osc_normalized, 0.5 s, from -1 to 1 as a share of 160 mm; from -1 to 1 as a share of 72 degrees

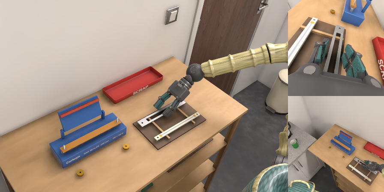R 654 -270 45, 24 75 -61, 95 -30 1, 50. Base. Camera 249 663 1054, 35 -64 -68, -83 -55 9

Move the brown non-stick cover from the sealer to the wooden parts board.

[0.143, 0.336, 0.306, 0.000, 0.000, 0.000, 0.21, 0.000, 0.000, 0.000]
